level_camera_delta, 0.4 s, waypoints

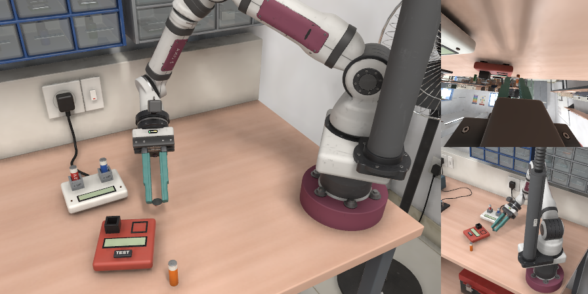R -115 512 613, 12 55 -83, 99 1 15, 18. Camera 567, 1 55 84, 100 -1 0

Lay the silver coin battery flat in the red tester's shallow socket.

R506488509529500504482
